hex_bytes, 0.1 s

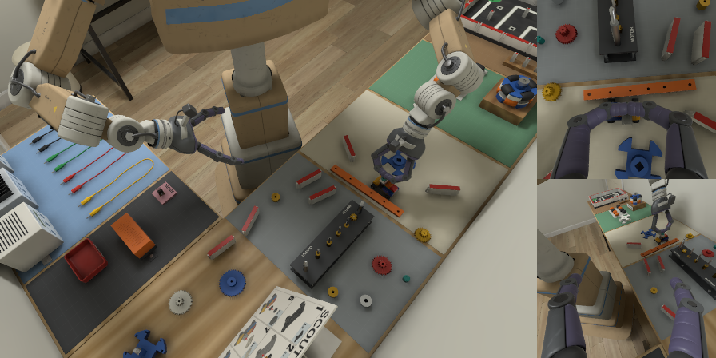R -144 626 505, 75 55 36, 34 16 -93, 126, tips 0 -74 146, 0 74 147. L 244 802 475, -36 87 -34, -68 0 73, 0, tips 0 7 128, 0 -4 128. Base. Camera 865, -7 85 52, 100 8 0

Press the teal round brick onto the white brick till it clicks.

8057FD8058008008000008008008008008008008137F97CF800800800FFF8008008008007FE7F4800800800
